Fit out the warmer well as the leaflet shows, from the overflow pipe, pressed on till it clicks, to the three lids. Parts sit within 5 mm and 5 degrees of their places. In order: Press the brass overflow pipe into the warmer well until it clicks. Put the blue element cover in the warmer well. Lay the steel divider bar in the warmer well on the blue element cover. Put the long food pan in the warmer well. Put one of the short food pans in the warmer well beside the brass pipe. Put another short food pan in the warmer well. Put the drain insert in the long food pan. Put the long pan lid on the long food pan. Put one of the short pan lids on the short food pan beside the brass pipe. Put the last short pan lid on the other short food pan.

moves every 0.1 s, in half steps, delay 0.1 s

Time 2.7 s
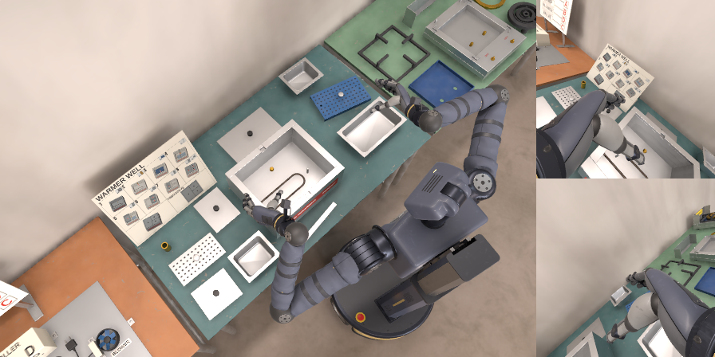C568 R589835459414545524525495597096t515488623i521606624m504606625r487607622l472604602e692839457 L489851374499553585599490507096t515512623i521394624m504394625r487393622l472396602e504885285

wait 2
Li501500500r500511501l500502501
Li502500500m501500500r500542494l502524507
Li502500500m502500500r502563467l506554496
Lr503550448l507560468
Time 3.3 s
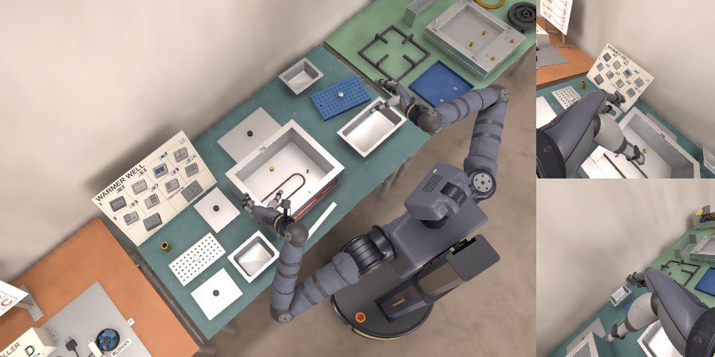C568 R589835459414545524525495597096t515488623i521606624m504606625r487607622l472604602e692839457 L489851374499553585599490507096t515512623i523395624m505394625r487424620l473412608e504885285

Ll505537455
Ll501510466
Ll500500486
Lt500499500i500502501m500501500r500499495l500499494
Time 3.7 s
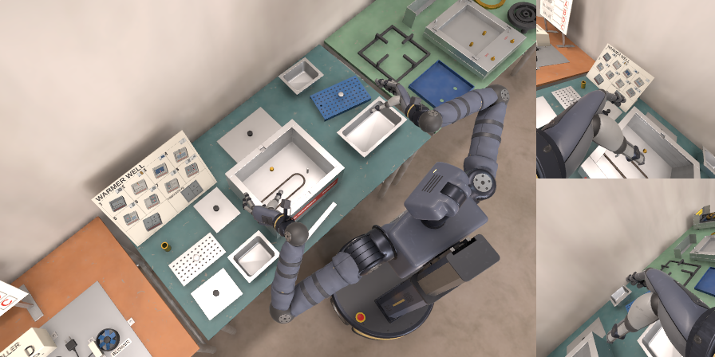C568 R589835459414545524525495597096t515488623i521606624m504606625r487607622l472604602e692839457 L489851374499553585599490507096t515512623i523394624m506394625r490461570l478462563e504885285

L490506498t500491501i500512501m500509500
L474516493497500500500t500489501i500514501m500512500
L450528486493498501500t500486501i501511500m500512500
L428540481491496502500t500487500i501510499m500512500
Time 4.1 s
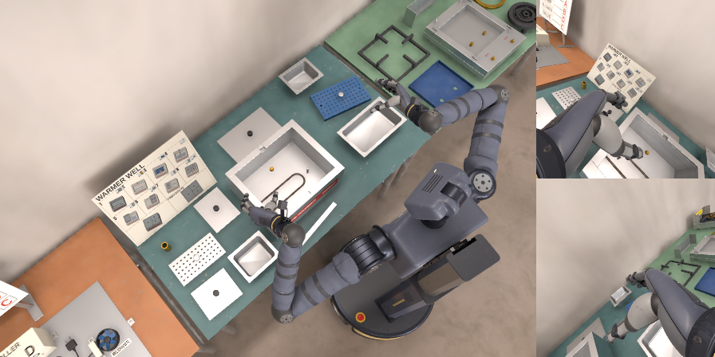C568 R589835460414545524525495597096t515488623i521606624m504606625r487607622l472604602e692839457 L485853374499554584599490507082t515502624i523408626m506404625r490460566l479461560e505888285

L417548480490496500500t500487500i500511500m500512500
L413550478490498500500t500494500i500505500m500512500
L413550478488498502500t500495500i500505500m501505500e518514488
L412550476488496502500t500499500i500501500m501500500e513506487
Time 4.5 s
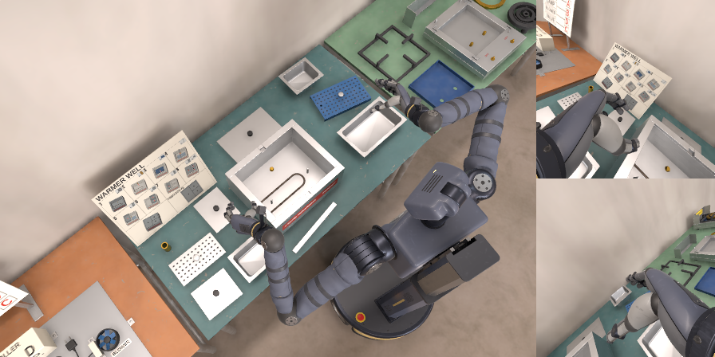C568 R589835460414545524525495597096t515488623i521606624m504606625r487607622l472604602e692839457 L465865368498561579599492509056t515489624i524418625m506419625r490460566l479461560e511895283

L410550478488496502500t500489499i499506500m500503499r500500498l500500499e507502492
L411550479488496502500t500497500i500502500m500502500r499500500e500498497
L411550479488496502500t500491499i500506499m500506499r500500499e497494497
L413550478488496502500t500503500i500499500m500500501r500500501e495490497
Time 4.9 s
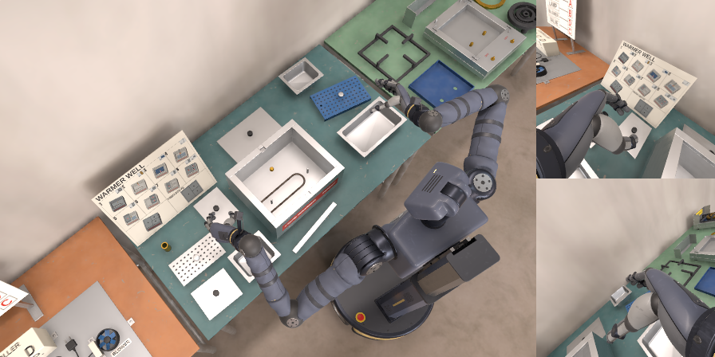C568 R589835460414545524525495597096t515488623i521606624m504606625r487607622l472604602e692839457 L446876363496568573599493512045t515483624i524423625m506422625r490460565l478461559e511894282

L413550478490496503500i500498500m500499500l501500501e490486498
L413550478490496503500
L411550479488496502500
L411548479488496502500
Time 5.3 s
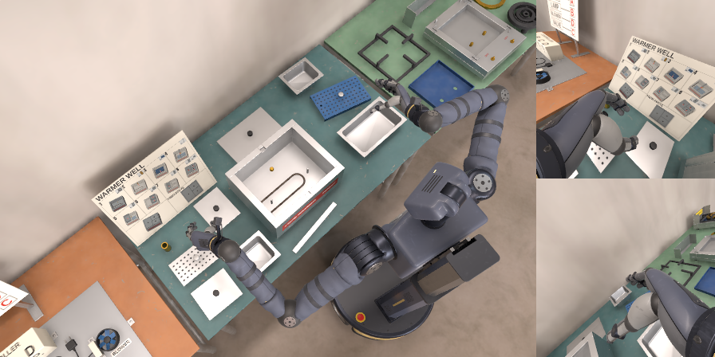C568 R589835459414545524525495597096t515488623i521606624m504606625r487607622l472604602e692839457 L427887358494574567599495514050t515485624i524421625m506421625r490460566l479461560e508891282

L411550479488496502500
L412550481491496502500
L412548481490496503500
L411550479490496503500
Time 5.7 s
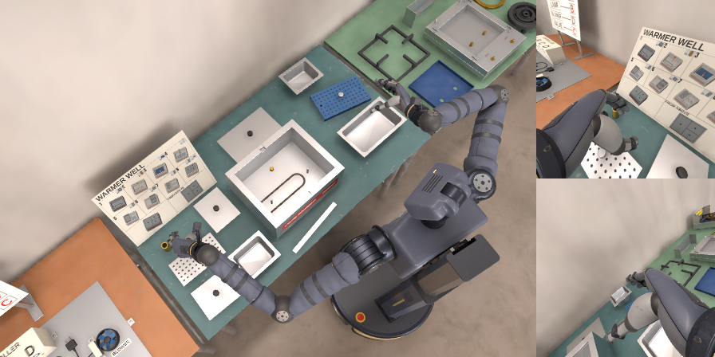C568 R589835459414545524525495597096t515488623i521606624m504606625r487607622l472604602e692839457 L409899353492579561599497516050t515486624i524421625m506421625r490460566l479461560e502884286

L413546478490494503500
L420544480491494502500e467474555
L429536483491496502500e471480562
L447526486
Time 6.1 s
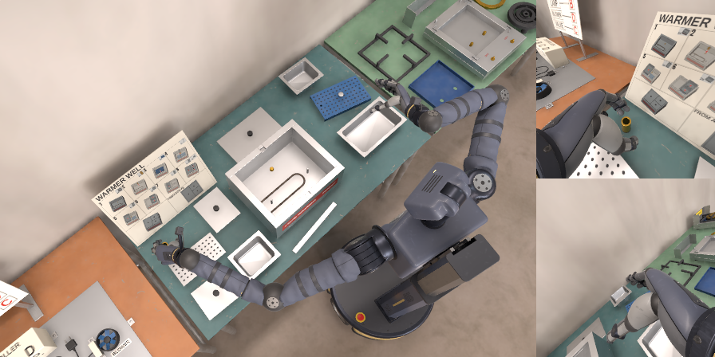C568 R589835459414545524525495597096t515488623i521606624m504606625r487607622l472604602e692839457 L392909349491583555598499519050t515486624i524421625m506421625r490460566l479461560e495879297

L468516492496498501500
L485508497
hold
hold
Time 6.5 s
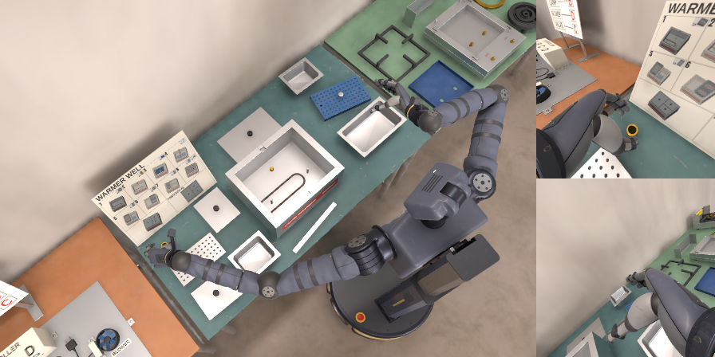C568 R589835460414545524525495597096t515488623i521606624m504606625r487607622l472604602e692839457 L387912347490584554598499519050t515486624i524421625m506421625r490460566l479461560e493878304

L498498501
hold
hold
L501516504
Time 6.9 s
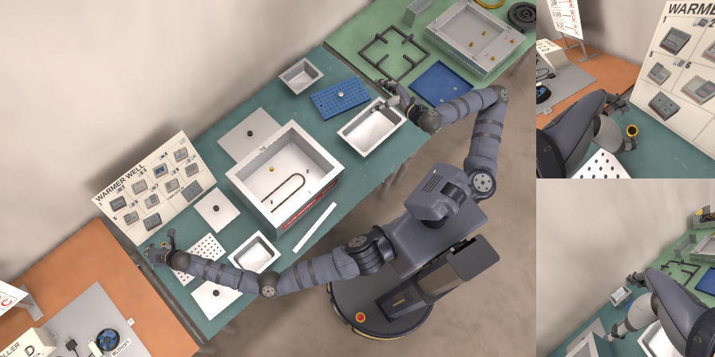C568 R589835460414545524525495597096t515488623i521606624m504606625r487607622l472604602e692839457 L387912347490584554598499520050t515486624i524421625m506421625r490460566l479461560e493878304

L499534508500500503500
L499550511
L499554511t500495500i500504500m500504500
L499546508500498500500t500488500i500512500m500512500
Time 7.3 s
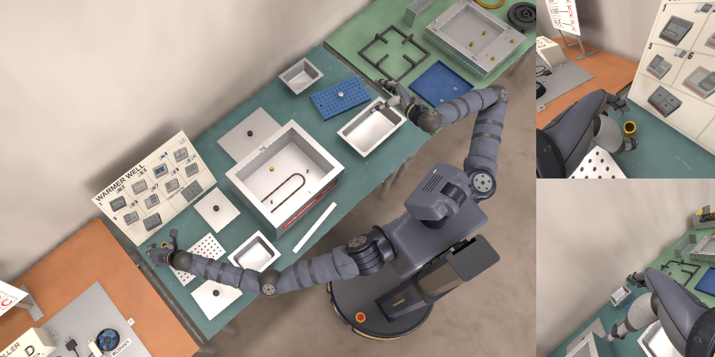C568 R589835460414545524525495597096t515488623i521606624m504606625r487607622l472604602e692839457 L387921350489584553598500519048t515485624i524422625m506421625r490460566l479461560e494882307

L499532506t500488500i500512500
L500516503t500490500i500512500m500512500
Lt500491500i500505500m500505500
Lt500502500i500505500m500505500
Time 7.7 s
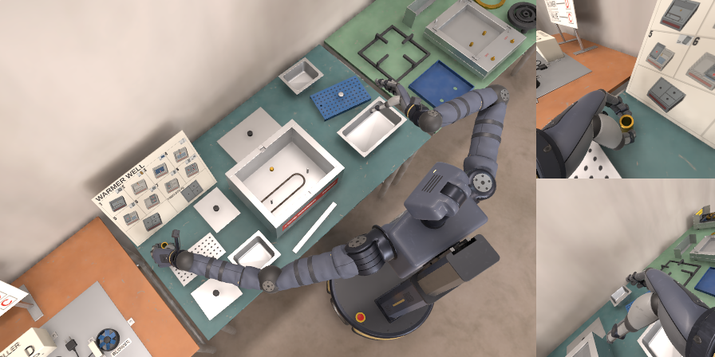C568 R589835460414545524525495597096t515488623i521606624m504606625r487607622l472604602e692839457 L387925350488584554598500520023t515473624i524436625m507434626r490460566l479461560e494883309

Lt500499499i500501499m500502499
Lt501491498i499504499m500506498r500500498l500500498
Lt501481495i499507498m499508497r500500497l500500497
Lt501480495i499508498m499508497r500500497
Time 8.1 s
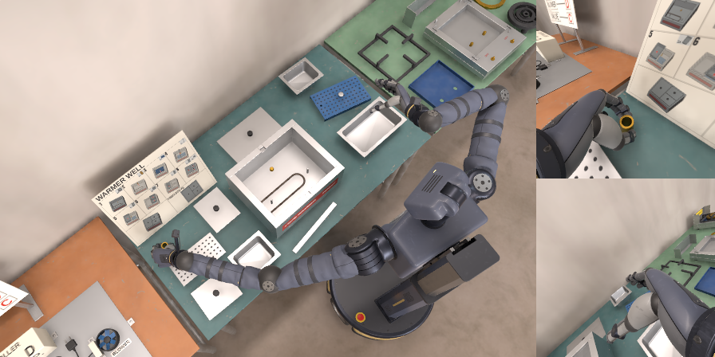C568 R589835460414545524525495597096t515488623i521606624m504606625r487607622l472604602e692839457 L386925350488584553598501520021t516472624i523438625m506435625r490460565l479461558e494883309

Lt501481494i499510497m499511496r500500497l501500497
Lr500500497
Lt501484496i499508498m500510497r500500497l501499498
Lt500487496i499506498m500508497r500500497l500500498
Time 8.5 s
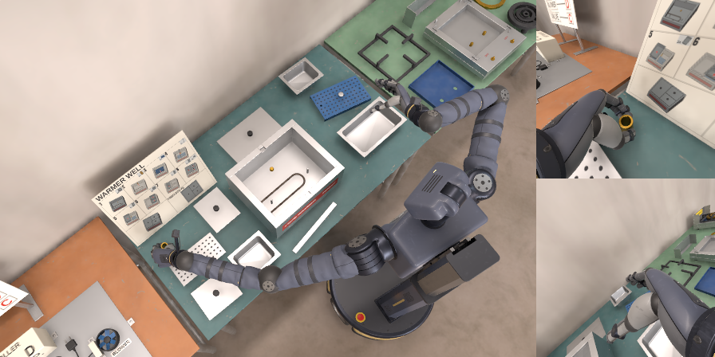C568 R589835460414545524525495597096t515488623i521606624m504606625r487607622l472604602e692839457 L386925350488584553598501520019t516471624i524439625m506435625r490460561l479460555e494883309

R500494500 L502496499l500500498
R500486500e500486500 L502486499r500499497l500500498e500484500
R502476499e500474500 L500474500l500499498e498472501
R503466500e502464499 L500464500t501486496e498462501
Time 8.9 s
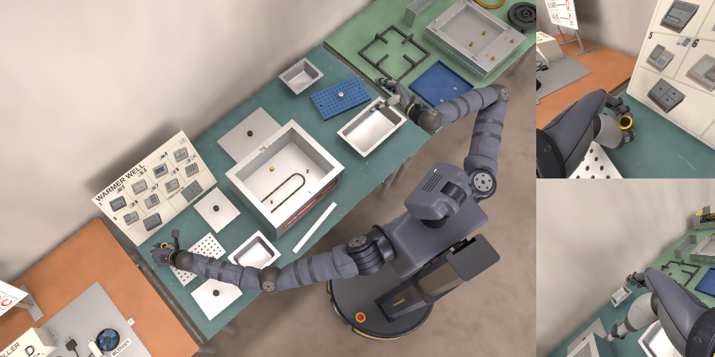C568 R589832459414545524525495597096t515488623i521606624m504606625r487607622l472604602e692836457 L386923350489584553598500520019t515471624i524440624m506435625r490459558l479460553e494880309

R503460500e500460500 L502458499t500487497i499503499r500499499l500499499e500460500
R500450500e500452500 L500446500t501485496i499504499m500509497l500499499e499452498
R500444500e497450500 L500442500t501483495i499505499m500510496r499499499e499452496
R502448499e497454500 L500448500t501482494i499506498m500512495r499499499e499456496
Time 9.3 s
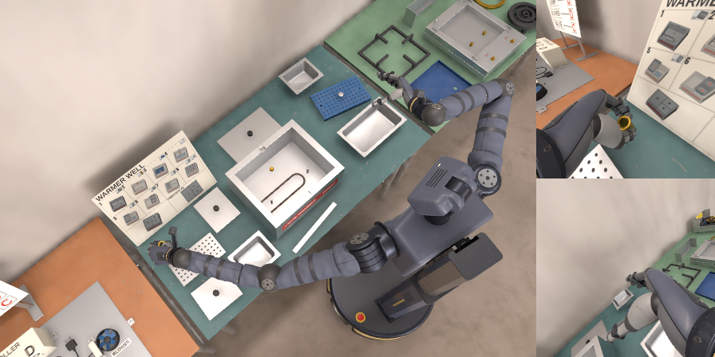C568 R589821460414545524525495597096t515488623i521606624m504606625r487607622l472604602e692827457 L386912350488584553598501520018t515471624i523440625m506435626r490458557l478459551e494870308

R502458499e500460500 L502458499e500460500
R500458500e500458500 L503458500r500499499e500458500
R501456502e500456500 L500456500e500454500
R503456500e500456500 L500454500e500456500
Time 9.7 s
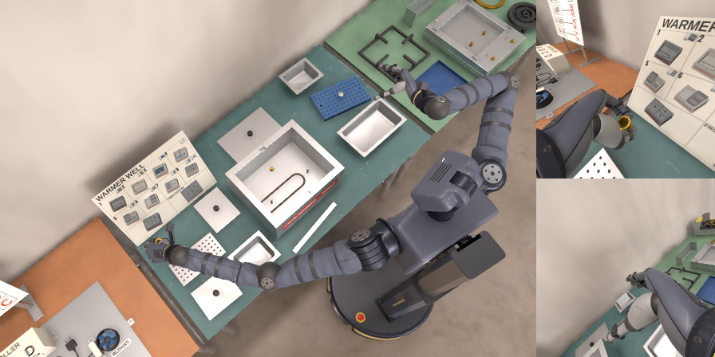C568 R589812460414545524525495597096t515488623i521606624m504606625r487607622l472604602e692817457 L386903350488584553598501520018t515471624i524441624m506435626r490458556l478458551e494861308

R502458499e502458499 L502456499e500458500
R500458500e500456500 L503456500e500458500
R500456500e500456500 L500456500e498454501
R500456500e500456500 L500454500e498454501
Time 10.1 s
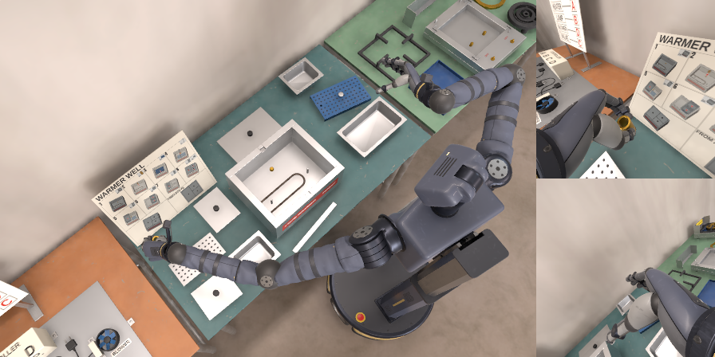C568 R589804459414545524525495597096t515488623i521606624m504606625r487607622l472604602e692810457 L387895350488584553598500520018t515471624i524441624m506435626r490457556l478458551e494854308

R502456499e500456500 L500454500e500454500
R503456500e500456500 L502454499e500456500
R503454500e500454500 L502452499e500454500
R500452500e500452500 L501452502e500454500
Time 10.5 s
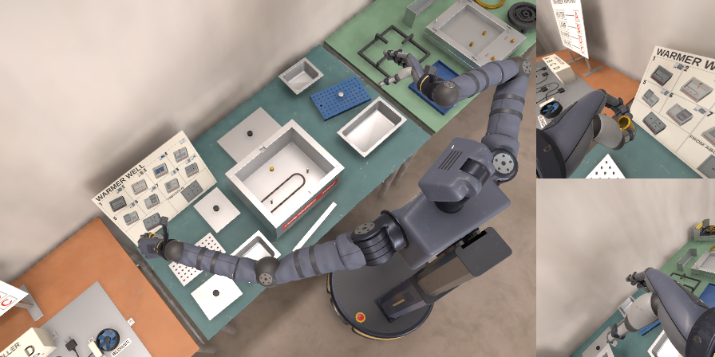C568 R589793459414545524525495597096t515488623i521606624m504606625r487607622l472604602e692798457 L387884350488584553598500520018t515471624i524441624m506435626r490457556l478458551e494842308

R500454500e500454500 L500454500e500454500
R500456500e500456500 L500456500e500456500
R500458500e500458500 L500456500e500456500
R503458500e500458500 L502456499e500456500
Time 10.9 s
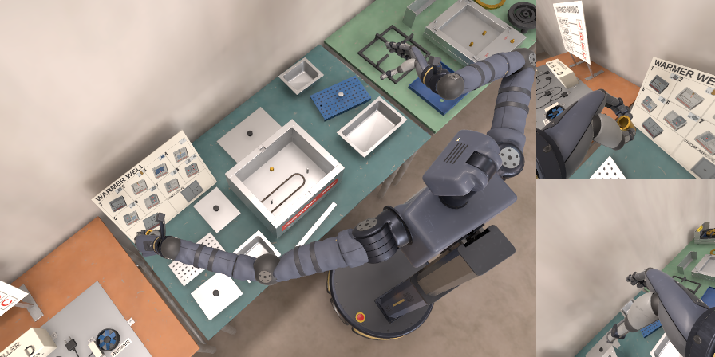C568 R589783459414545524525495597096t515488623i521606624m504606625r487607622l472604602e692789457 L386874350488584553598501520018t515471624i524441624m506435626r490457556l478458551e494833308

R503460500e502458499 L502458499e500456500
R502464499e503460500 L502464499e501458504
R500474500e500468500 L500472500e499466506
R500484500e500480500 L500482500t500483495e500480503
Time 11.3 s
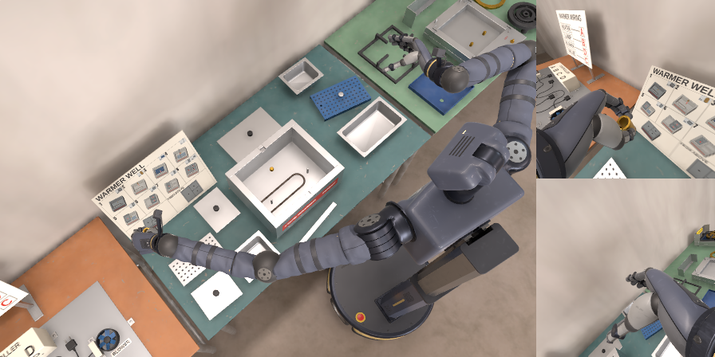C568 R589776459414545524525495597096t515488623i521606624m504606625r487607622l472604602e692781457 L387867350488584553598500520018t515471624i524441624m506435626r490457556l478458551e494824309

hold
hold
L504496502
L519494511
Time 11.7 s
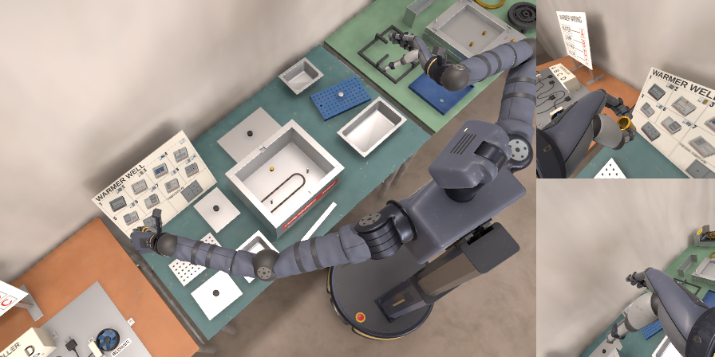C568 R589775459414545524525495597096t515488623i521606624m504606625r487607622l472604602e692780457 L387866350489584553598500520018t515471624i523441624m506435626r490457556l478458551e494823309

L538492521
L563490537
R503498500 L584488550
L595490557499502498500
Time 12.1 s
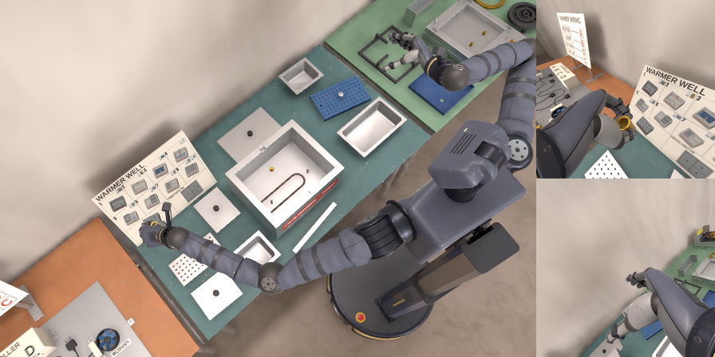C568 R589775459414545524525495597096t515488623i521606624m504606625r487607622l472604602e692780457 L399865358488584553598501521018t515471624i523441624m506435626r490457556l478458551e499827296

L596492559
L593492558e517510471
L593496558e515512480
L592498557499500498500
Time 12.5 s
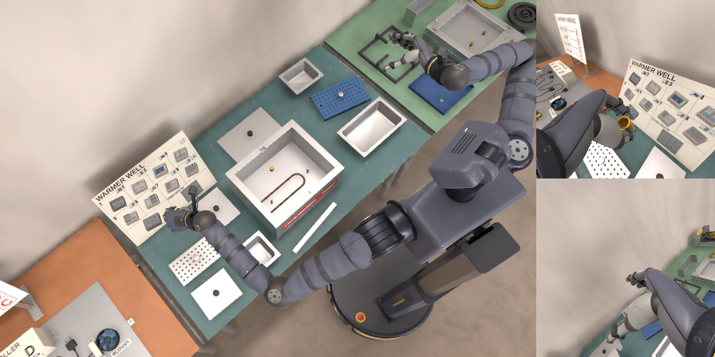C568 R589775460414545524525495597096t515488623i521606624m504606625r487607622l472604602e693780457 L416863369488584553598501520018t515471624i523441624m506435626r490457556l478458551e502828290

L592502557
L593504558
L593508558i499504499m499513495
L592510560499502498500e510532522
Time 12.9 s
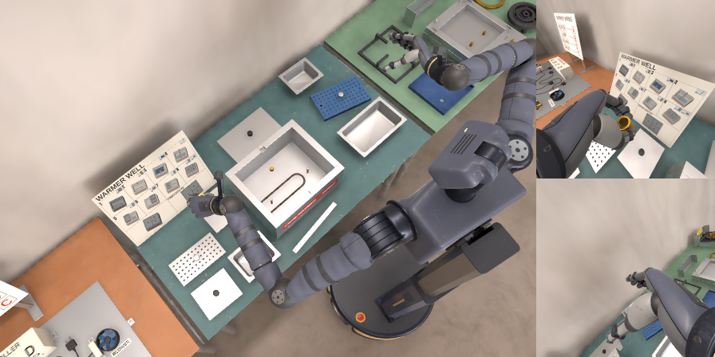C568 R589775460414545524525495597096t515488623i521606624m504606625r487607622l472604602e692780457 L439864382489585552598501521018t515471624i523441624m506435626r490457556l478458551e506836291

L591514558e510532528
L589520559e513538536
L589526559e518544542
L586532559499500498500e522546546
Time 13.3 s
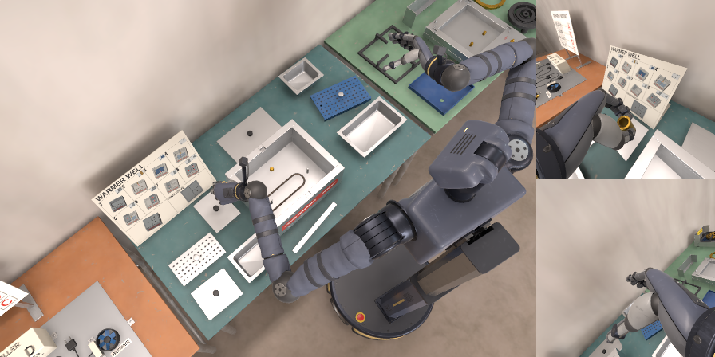C568 R589775460414545524525495597096t515488623i521606624m504606625r487607622l472604602e692780457 L458869395489585551598500520018t515471624i523441625m505435626r490457556l478458551e509844298

L583536559e526546551
L582542560e530546553
L579548560497502500500e536544554
L572556557e538542554
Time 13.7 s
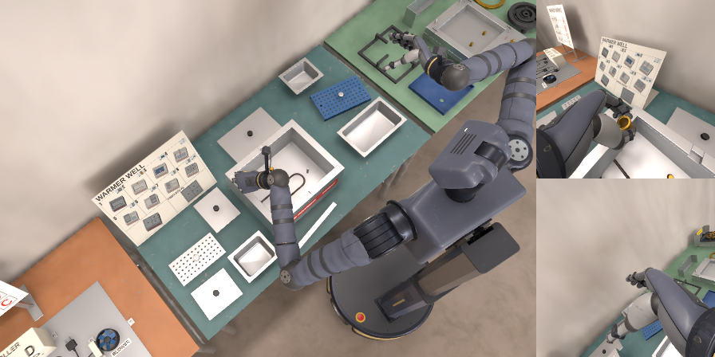C568 R589775460414545524525495597096t515488623i521606624m504606625r487607622l472604602e692780457 L475878408490586550598500520018t515471624i523441625m505435626r490457556l478458551e516854310

L565562558e540538553
L559570558e540536553
L552574558e540530553
L544578557499500498500e540526553
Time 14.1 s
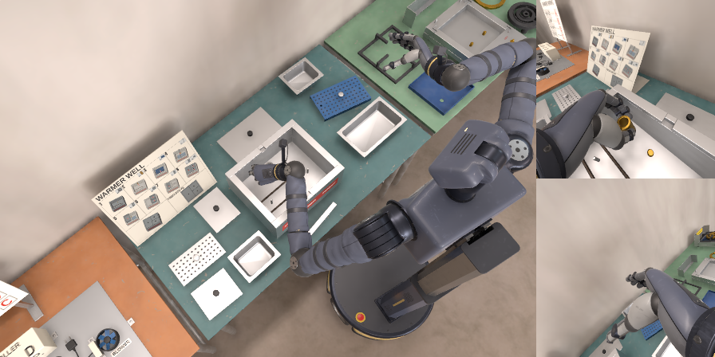C568 R589775460414545524525495597096t515488623i521606624m504606625r487607622l472604602e692780457 L486891419490586550598500520018t515471624i523441625m505435626r490457556l478458551e522860318

L536576554e537520552
L525560541e527514540
L516540526
L506520511
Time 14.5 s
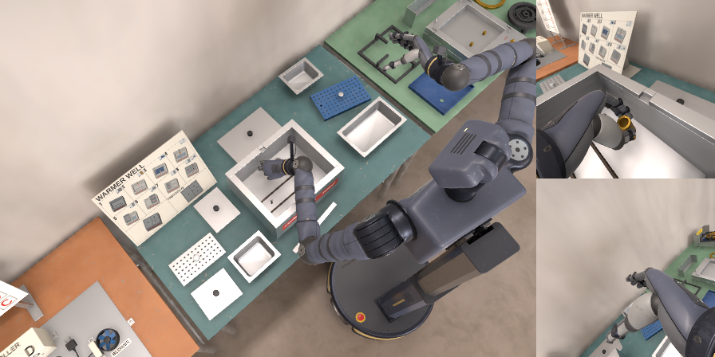C568 R589775460414545524525495597096t515488623i521606624m504606625r487607622l472604602e692780457 L493905429490587549598500520018t515471624i523441625m505435626r490457556l478458551e530865329

L503508503
hold
L500500500
hold
Lt499483495m500513494
L500500500497500500500
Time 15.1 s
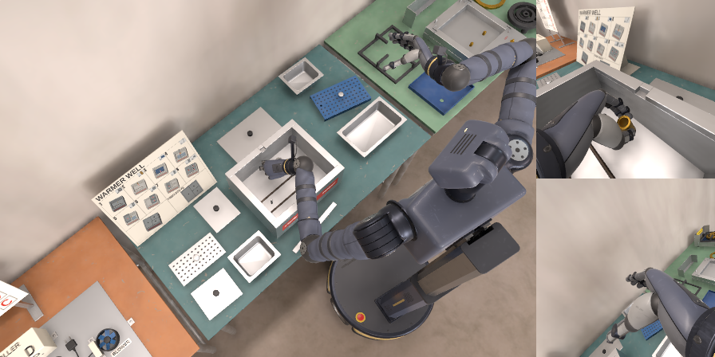C568 R589775460414545524525495597096t515488623i521606624m504606625r487607622l472604602e692780457 L494907430490587549598500520018t515471624i523441625m505435626r490457556l478458551e531865331

L501502504488500502500
L500506510478502502500
L500510510477502503500
L499514508480500504500
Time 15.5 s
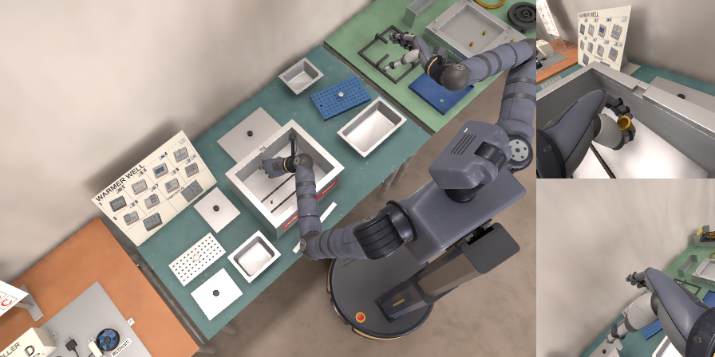C568 R589775459414545524525495597096t515488623i521606624m504606625r487607622l472604602e692780457 L494908431490591540598503519018t514471624i523441624m505435625r490457556l478458551e531864337

L501520504487500503500
L500520500
L500514497
hold
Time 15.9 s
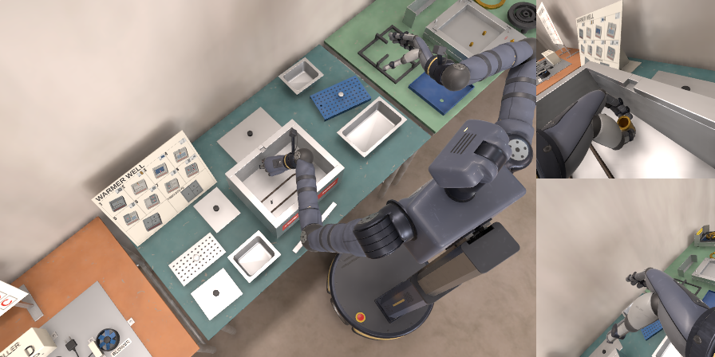C568 R589775460414545524525495597096t515488623i521606624m504606625r487607622l472604602e692780457 L493913432488594533598506518018t514471624i523441624m505435625r490457556l478458551e532864340

hold
hold
L501508502t501479493i499506498m500515493
L500516500t502472489i498510496m500518491
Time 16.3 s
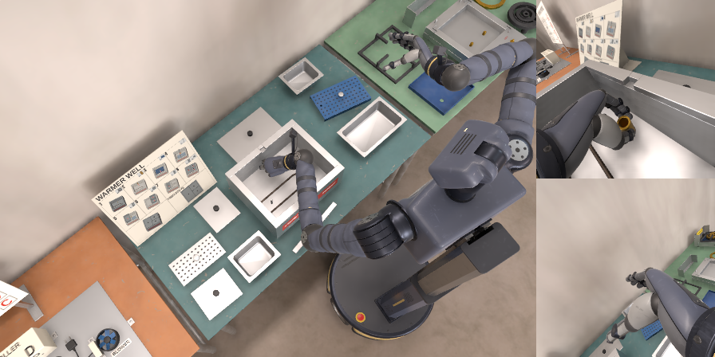C568 R589775460414545524525495597096t515488623i521606624m504606625r487607622l472604602e692780457 L493913432488594533598506518018t514471624i523441624m505436625r490457556l478458551e532864340

L500518500t502471488
L502524499499500498500t502470488i498511496m499520491
L500524497m499520491
L500522497
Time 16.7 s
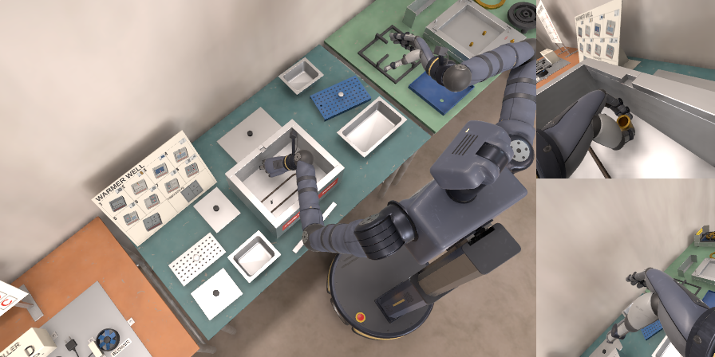C568 R590775459414545524525495597096t515488623i521606624m504606625r487607622l472604602e692780457 L493915432488593534598506518016t515470623i523441624m505435625r490457556l478458551e532864340

hold
hold
L502512499
L502504499
L502496499
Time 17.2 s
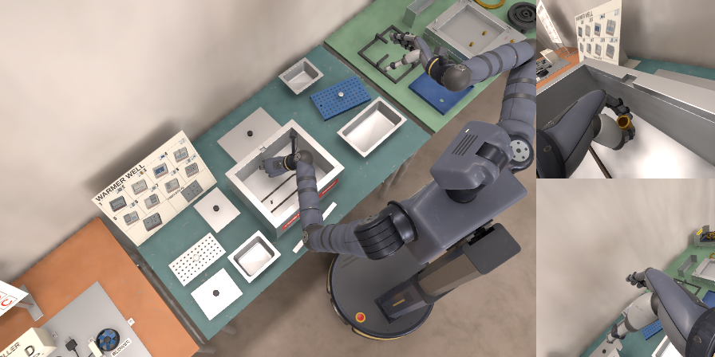C568 R589775459414545524525495597096t515488623i521606624m504606625r487607622l472604602e692780457 L493914432489594533598506518016t515470624i523442624m506435625r490457556l478458551e532864340

L502490499
hold
hold
hold
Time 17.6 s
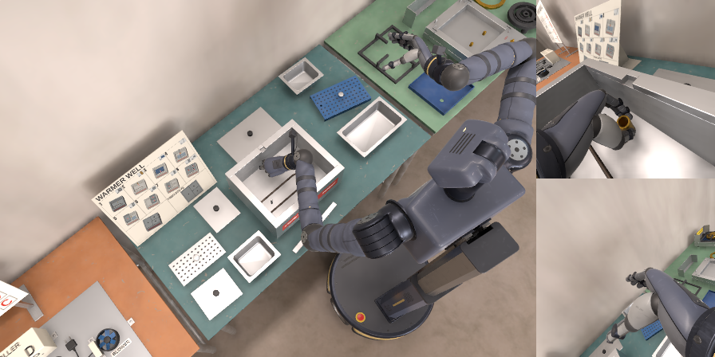C568 R589775460414545524525495597096t515488623i521606624m504606625r487607622l472604602e692780457 L493914432489594532598505518017t515470624i523441625m506435625r490457556l478458551e532864340

L500496500t500485496i499506498m499511496
L500498500t500501500i500501500m500501500
Lt500501500i500498500m500499500e493496498
Lt500502500i500497500m501497500
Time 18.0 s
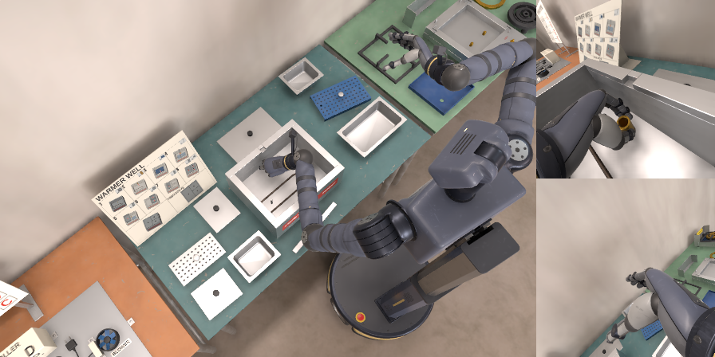C568 R589775460414545524525495597096t515488623i521606624m504606625r487607622l472604602e692780457 L493914432489594533598505518019t515472624i523441625m506434626r490457556l478458551e532864340

Lt500503500i500496500m500497500
L502500499t500507500i500490500m500493499r500501502l500501501
Lt500510500i500487500m500491499r500502506l501503503
Li500489500r500501505l501502505
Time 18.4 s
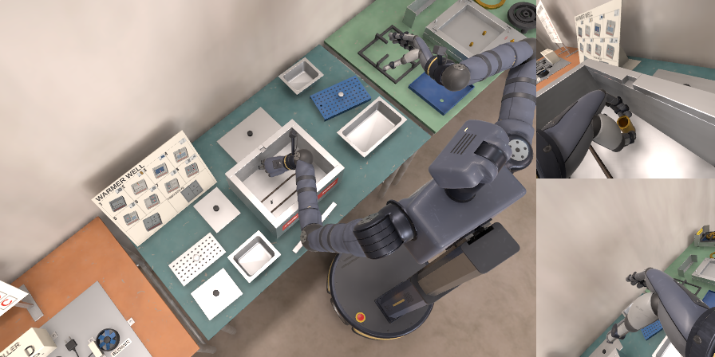C568 R589775460414545524525495597096t515488623i521606624m504606625r487607622l472604602e692780457 L494914432489594533598505518035t514479624i523430625m506427625r490459558l478460552e532864340

Lm500497500r500501503
Lt501501500r500500502l500500502
Rr500499500 Lr500500502l500500502
Ri501500500m501500500r500480501l501492504 Lr500500502
Ri502500500m502500500r501448487l503463506 Lr500500502l500500502
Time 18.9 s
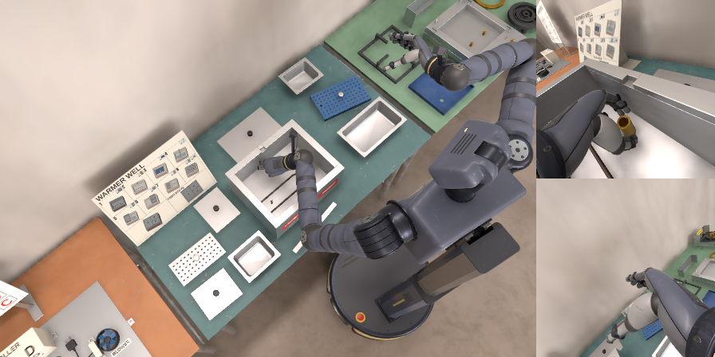C568 R589775460414545524525495597096t515488623i521606624m504606625r487605622l472604602e692780457 L494914432489594533598505518044t515483624i523424625m506423625r490459563l478461557e532864340

Ri502500500r502438457l507439486 Lr500500502
Rr502460447l506448460 Lr500500502l500500502
Rl504475456
Rr501499488
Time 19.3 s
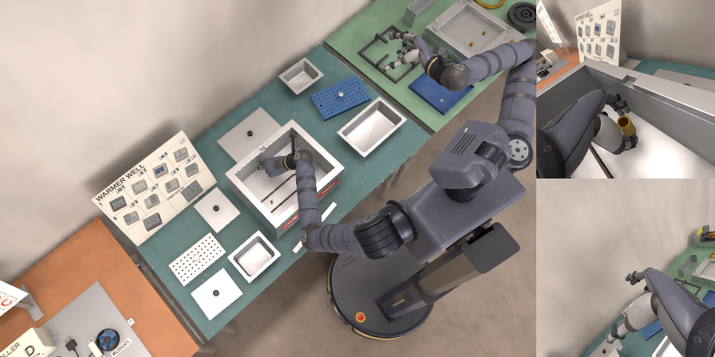C568 R589775460414545524525495597096t515488623i523605624m506606625r489541582l478542589e692780457 L494914432489594533598505518044t515483624i523424625m506423625r490459565l478461559e532864340

Rr500500498 Lr500500501
R499500498498500501500r500500498 Ll501500500
R491504495493498503500r500500498l501500498
R482508494485494507500r500500498
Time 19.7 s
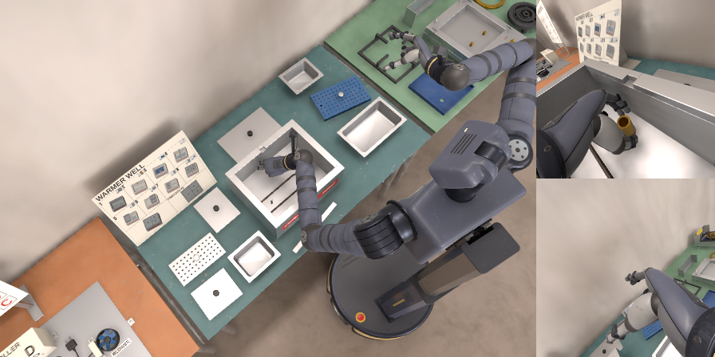C568 R589775459414545524525496597096t515488623i523606624m506606625r490540568l479539563e692780457 L494914432489594533598505518044t515483624i523424625m506423625r490459566l479461560e532864340

R478512492482492507500r500500498l500500498
R478512492481492508500
R476510489478492510500l500500499
R473512489475492510500
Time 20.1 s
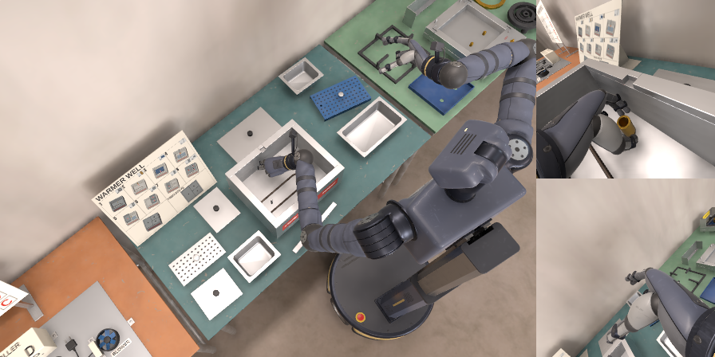C568 R584777457410542513519511598096t515488623i523606624m506606625r490540566l479539561e690782458 L494914432489594533598505518044t515483624i523424625m506423625r490459566l479461560e532864340

R469512487470490511500
R466512484467490514500
R468510482467492514500
R469508484467492514500
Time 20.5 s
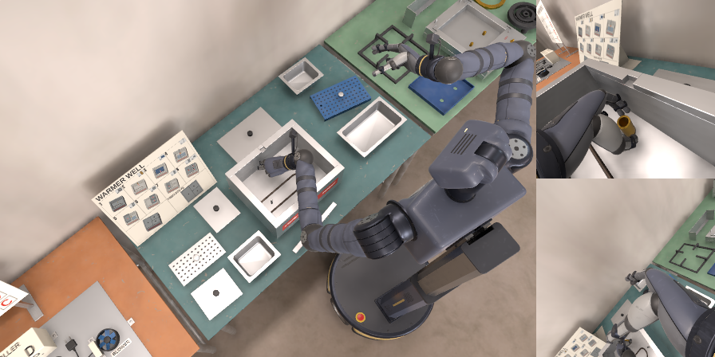C568 R577780453407535498511534594096t515488623i523606624m506606625r490540566l479539560e686786459 L494914432489594533598505518044t515483624i523424625m506423625r490459566l479461560e532864340

R472506484464492513500
R472504484464492513500
R473502483466492515500
R473502483466494515500
